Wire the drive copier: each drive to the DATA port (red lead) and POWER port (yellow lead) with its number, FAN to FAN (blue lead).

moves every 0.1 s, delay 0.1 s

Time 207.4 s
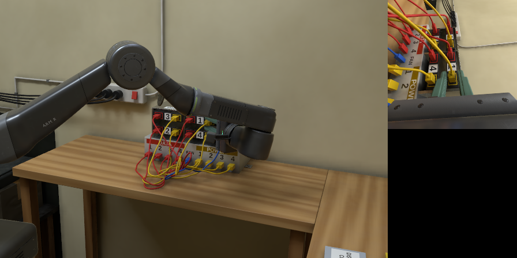C516 R512583572450500587500400500022e464531501

R501491470500499498500
R497484477497495490500
R494480489493491482500
R493480501490488477500
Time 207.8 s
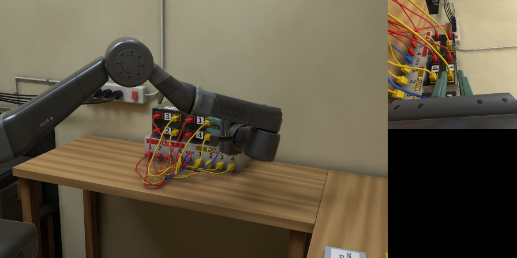C516 R512579561448504585495400501022e463528495

R494483508488487475540
R495486511487487475540
R496487512486487476540
R496487512485488476540
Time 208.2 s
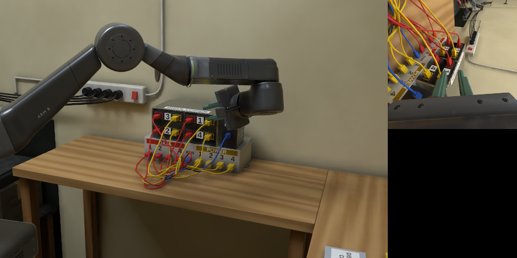C516 R510572563441538571460410515022e457521501

R495487511484490475540
R492486510483492475540
R490486508483494475540
R487486506485496473540
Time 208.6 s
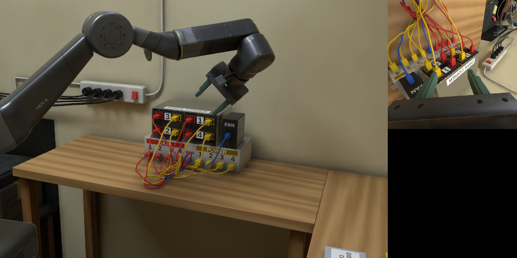C516 R508566568454576545426438528062e445511513

R483486502486497472540
R476485497490499471527
R473487493494501471500
R474488491497501476500
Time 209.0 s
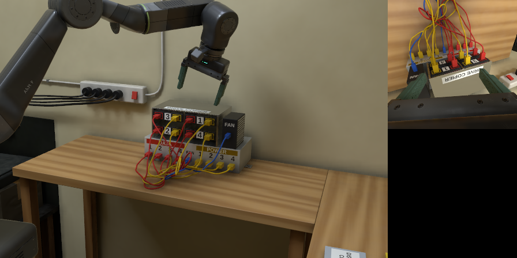C516 R502562570483594529410473534110e428497514

R480491493498500482500
R490495496499500490500
hold
hold
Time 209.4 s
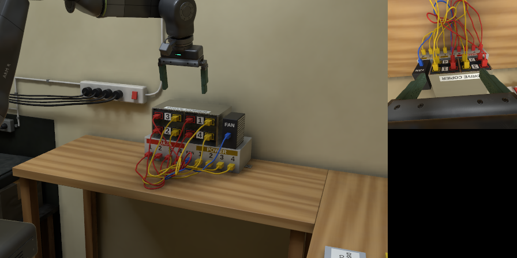C516 R494558568509596525406500535110e409485507

hold
hold
hold
hold
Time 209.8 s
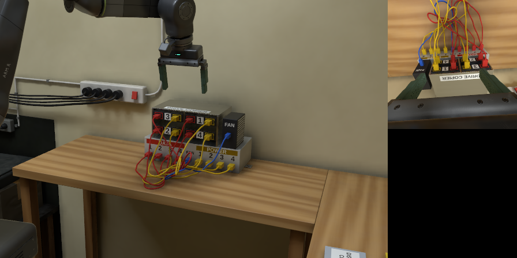C516 R494558568509596525406500535110e409485507

hold
hold
hold
hold
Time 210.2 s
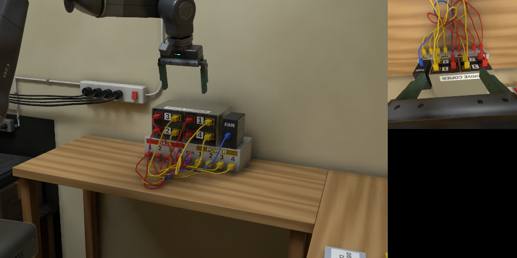C516 R494558568509596525406500535110e409485507

hold
hold
hold
hold
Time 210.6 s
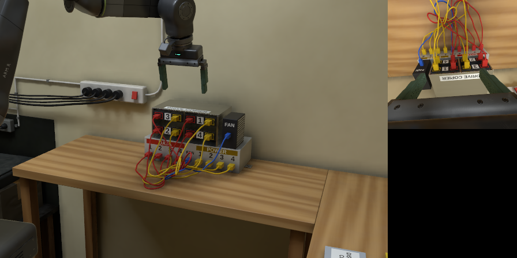C516 R494558568509596525406500535110e409485507

done
